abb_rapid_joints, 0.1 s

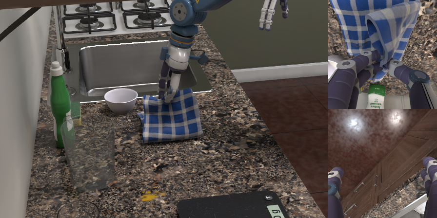R joints 130 0 66 0 -63 -90, 660 -225 136, 0 0 -100, 0 100 0, 126, tips 0 -75 146, 12 74 147, -12 74 147. L joints 133 19 77 -29 -43 -38, 656 400 105, 18 17 -97, -74 67 -2, 0, tips 0 9 146, 12 -7 147, -12 -5 147. Torso joints 762. Camera -115 1414 733, 54 -70 -46, -80 -60 -3
T_ROB_R: MoveAbsJ [129.5,-0.1,65.8,-0.1,-62.8,-89.8], vmax, fine, tool0;
T_ROB_R: g_MoveTo 126.1;
T_ROB_R: Set_thumb [0.0,-74.9,145.6];
T_ROB_R: Set_index [11.5,73.6,146.7];
T_ROB_R: Set_middle [-11.5,73.6,146.7];
T_ROB_L: MoveAbsJ [133.2,18.7,77.4,-28.6,-43.3,-37.9], vmax, fine, tool0;
T_ROB_L: g_MoveTo 0.0;
T_ROB_L: Set_thumb [0.0,8.6,146.0];
T_ROB_L: Set_index [11.5,-7.1,147.1];
T_ROB_L: Set_middle [-11.5,-4.9,146.9];
Set_torso [761.6];

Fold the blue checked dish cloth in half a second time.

T_ROB_R: MoveAbsJ [129.5,-0.1,65.7,-0.1,-62.8,-89.8], vmax, fine, tool0;
T_ROB_L: MoveAbsJ [132.6,18.1,76.7,-27.8,-43.5,-38.1], vmax, fine, tool0;
T_ROB_L: Set_thumb [0.0,-22.8,125.9];
T_ROB_L: Set_index [11.5,17.5,133.6];
T_ROB_L: Set_middle [-11.5,18.8,132.8];
